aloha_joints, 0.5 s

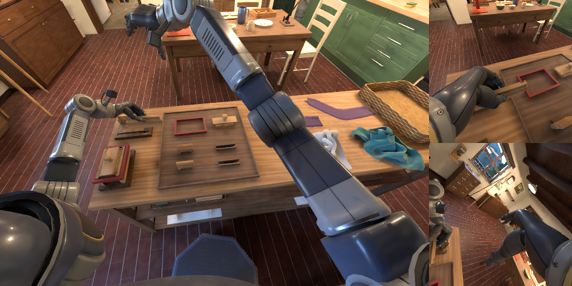R joints -25 91 -36 32 60 -50 -34, 633 282 453, 40 38 -84, 23 84 49, 96, tips 15 -12 123, 21 106 124, 4 106 125, -13 107 122, -28 104 102. L joints 60 56 -53 58 76 -65 2, 602 396 143, 6 -57 -82, -98 -20 7, 7, tips 16 -39 124, 22 -61 124, 4 -60 122, -12 -71 122, -28 -72 109. Torso joints 580. Base. Camera 108 11 672, 59 6 -80, 11 -99 0
[1.051, 0.973, -0.925, 1.016, 1.319, -1.137, 0.040, 0.07, 0.016, -0.039, 0.124, 0.022, -0.061, 0.124, 0.004, -0.060, 0.122, -0.012, -0.071, 0.122, -0.028, -0.072, 0.109, -0.434, 1.593, -0.623, 0.550, 1.042, -0.881, -0.599, 1.00, 0.015, -0.012, 0.123, 0.021, 0.106, 0.124, 0.004, 0.106, 0.125, -0.013, 0.107, 0.122, -0.028, 0.104, 0.102, 0.580, 0.000, 0.000, 0.000]

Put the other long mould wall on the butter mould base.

[0.907, 1.164, -0.772, 0.396, 1.464, -1.179, -0.399, 0.00, 0.017, -0.056, 0.117, 0.022, -0.053, 0.121, 0.005, -0.053, 0.119, -0.012, -0.071, 0.122, -0.027, -0.072, 0.109, -0.433, 1.592, -0.623, 0.553, 1.042, -0.882, -0.598, 1.00, 0.015, -0.012, 0.123, 0.021, 0.106, 0.124, 0.004, 0.106, 0.125, -0.013, 0.107, 0.122, -0.028, 0.104, 0.102, 0.580, 0.000, 0.000, 0.000]
